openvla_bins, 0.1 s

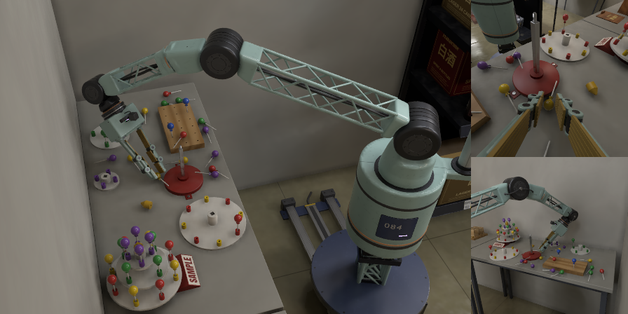R -282 46 1914, 53 82 22, -60 55 -58, 30. Base. Camera 1397, 0 -72 -69

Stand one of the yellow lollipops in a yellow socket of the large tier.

128 130 129 128 128 128 43 128 128 128
